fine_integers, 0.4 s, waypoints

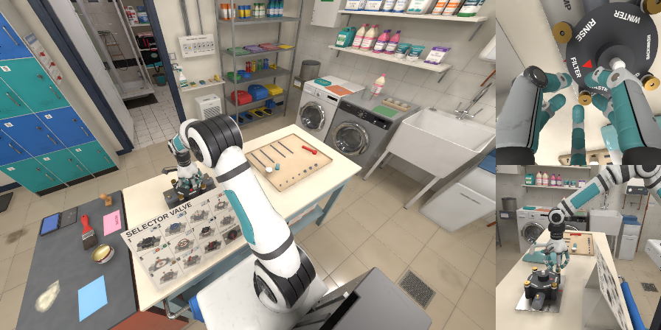R 654 69 154, 1 1 -100, 34 -94 -1, 39, tips 0 -27 146, 26 -9 147, 16 22 146, -16 22 146, -25 -8 146. Base. Head -33 44. Camera 11 142 856, 59 -39 -70, -55 -83 0
65379,6881,15351,-30868,-5464,-136,3880,0,-2744,14624,2613,-891,14652,1643,2200,14644,-1614,2203,14635,-2540,-794,14645,0,0,0,-5842,7765

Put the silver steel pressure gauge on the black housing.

65435,2983,14828,-28907,-12182,-162,3915,0,-2688,14634,2597,-883,14656,1657,2235,14657,-1584,2216,14648,-2571,-813,14658,-10,-19,-1,-5839,7765
